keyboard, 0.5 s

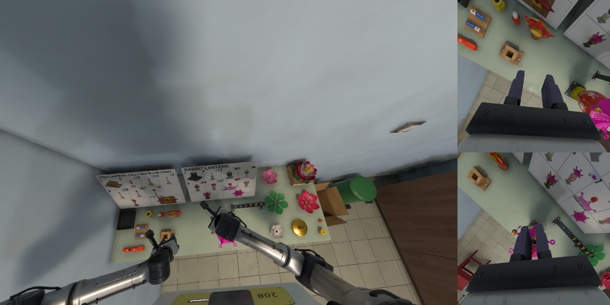R -59 762 11, -33 93 19, 50 0 86, 12. L -279 818 -89, -18 91 37, 90 0 45, 34. Base. Camera 1057, 0 91 40, 100 0 0

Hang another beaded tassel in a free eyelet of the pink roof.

R> d2 f25 x4
